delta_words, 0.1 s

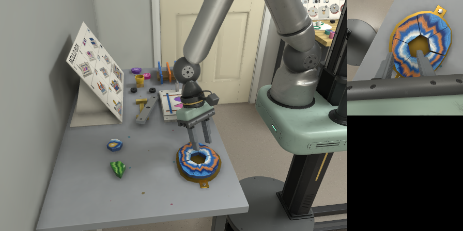R 85 564 671, 22 93 -29, -74 -4 -67, 43. Camera 612, 0 57 82, 100 0 0

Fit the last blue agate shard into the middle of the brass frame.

R left 41 up 13 away 6 tipaway 3 tipleft 9 close 1
